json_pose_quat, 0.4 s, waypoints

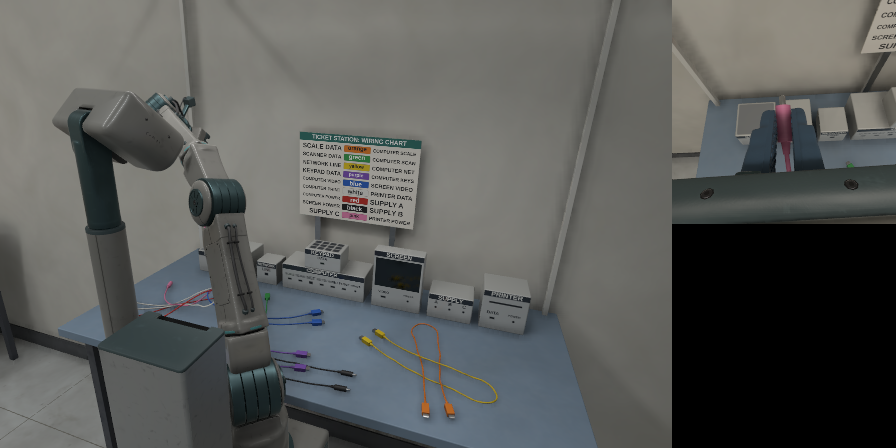R 525 417 478, 79 2 -61, 3 -100 0, 12. Base. Camera -502 -355 701, 89 30 -33, 33 -94 3
{"arm": {"position": [0.525, 0.417, 0.478], "rotation": [0.006, -0.897, -0.015, -0.441], "gripper": 0.012}, "base": [0.000, 0.000, 0.000]}

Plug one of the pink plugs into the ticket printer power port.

{"arm": {"position": [0.514, 0.278, 0.543], "rotation": [-0.043, -0.884, 0.074, -0.459], "gripper": 0.000}}
